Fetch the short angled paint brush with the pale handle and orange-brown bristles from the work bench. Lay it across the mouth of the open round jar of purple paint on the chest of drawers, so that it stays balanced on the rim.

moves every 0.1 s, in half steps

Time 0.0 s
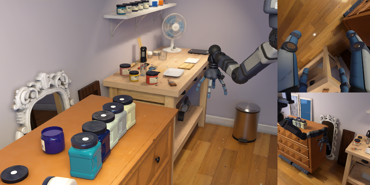C521 R614669699500600500407500538150t500414647i586500647m500586647r414500647e635625638

hold
B502503500
B506509499
B512518497
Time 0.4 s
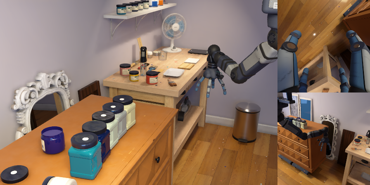C521 R613669700500600500407500538150t500414647i586500647m500586647r414500647e634625639

B519528496
B525536495
B529543495
B532548494
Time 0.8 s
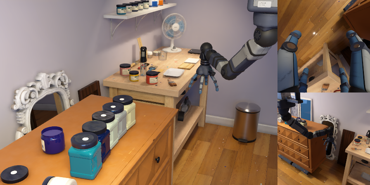C521 R603669718500600500408500539150t500414647i586500647m500586647r414500647e625625654

B535552493
B537554493
B538555493
B537554493
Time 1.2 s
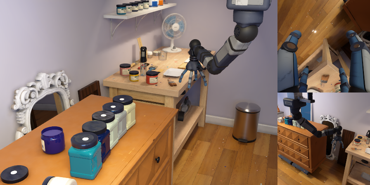C521 R591669743500600500409500541150t500414647i586500647m500586647r414500647e611625679

B535552493
B532548494
B529543494
B524536495
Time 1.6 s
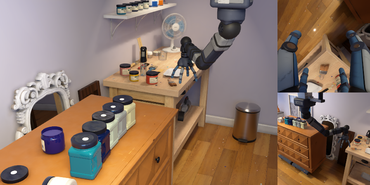C521 R580669765500600500410500543150t500414647i586500647m500586647r414500647e599625701

B519528496
B513519498
B507510499
hold
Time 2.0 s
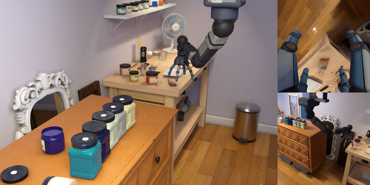C521 R576669773500600500410500544150t500414647i586500647m500586647r414500647e594625711

hold
hold
hold
hold
R500502504502508501500t500503500i497500500m500497500r503500500
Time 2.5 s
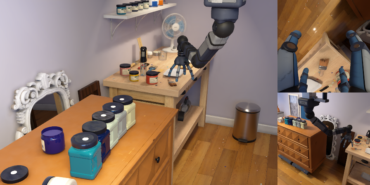C521 R577669772500600500410500544150t500414647i586500647m500586647r414500647e594625710

R497504508503516502500t500507500i493500500m500493500r507500500
R496504510506522501500t500510500i490500500m500490500r510500500
R494504513508528503500t500511500i490500500m500490500r510500500
R495506516508532503500t500509500i490500500m500490500r510500500
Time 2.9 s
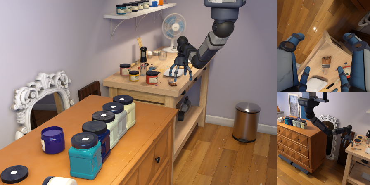C521 R576670775499600504418497557135t500425647i575500647m500575647r425500647e594625710

R497506517507534504500t500507500i489500500m500489500r511500500
R495506516508534505500t500505500i489500500m500489500r511500500
R494506517508536505500t500505500i489500500m500489500r511500500
R494506517507536507500t500506500i489500500m500489500r511500500
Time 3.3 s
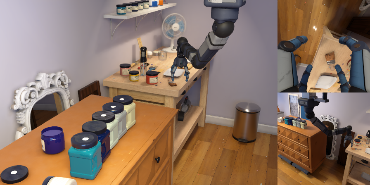C521 R575672778497599510436490576114t500433647i563500647m500563647r437500647e594626710

R496504518509534508500t500507500i489500500m500489500r511500500
R495504516509534508500t500508500i496500500m500496500r504500500
R495504516507534507500t500508500i496500500m500496500r504500500
R494504517506534509500t500509500i497500500m500497500r503500500
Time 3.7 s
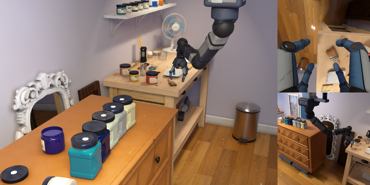C521 R573673782495598517459483590096t500442647i554500647m500554647r446500647e594626709

R495504516508534510500t500500499i494500499m500494499r506500499
R495504516508534510500t500511499i477500496m500477496r523500496
R495504516507534511500t500502500i499500500m500499500r501500500
R494504517507534511500t500506500i497500500m500497500r503500500
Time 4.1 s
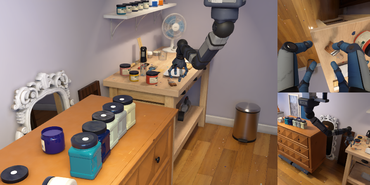C521 R572673786493597524485475596074t500450646i540500645m500540645r460500645e594627708

R495504516507534511500t500498500i511500501m500511501r489500501
R498504515507534511500
R495502516506534513500
R495502516506532513500
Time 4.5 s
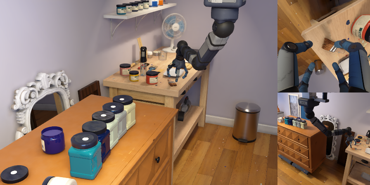C521 R571674790491595530513471595085t500449646i550500646m500550646r450500646e594627708

R492502516506532513500
R496504514506532513500
R495502516507532516500e505504496
R495500516507532516500e510504499
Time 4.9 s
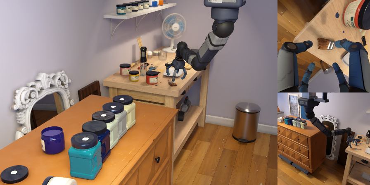C521 R570675793490592537538470587086t500449646i551500646m500551646r449500646e594628707

R496500514506532518500
R493502515504532517500
R496502514504532517500
R493500515506532518500
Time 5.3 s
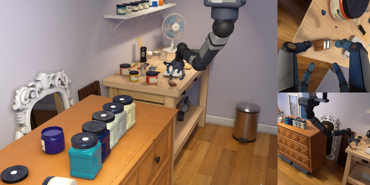C521 R568675797488590542562474574086t500449646i551500646m500551646r449500646e595628707

R496502514506530518500
R496502514504530519500
R496500514504530519500
R496500514504530519500
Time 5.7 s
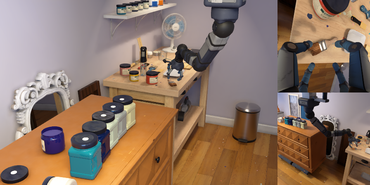C521 R568675800486586548580482556086t500449646i551500646m500551646r449500646e595629706

R494500513504530519500
R497502512503530521500
R494500513505530522500
R496500514505528522500
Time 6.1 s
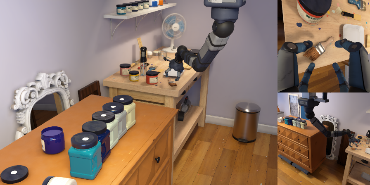C521 R566675803484583554593494536086t500449646i551500646m500551646r449500646e595630705

R494500513503528521500
R499500513503528521500
R497500512504528524500
R498502511504528524500
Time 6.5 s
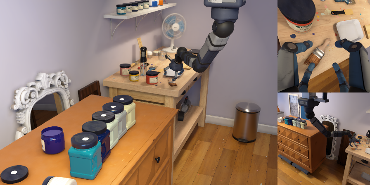C521 R566675806483578560598510515086t500449646i551500646m500551646r449500646e595630705

R495502511504526524500
R495504511504526524500
R497504512503526525500
R495504511503526525500
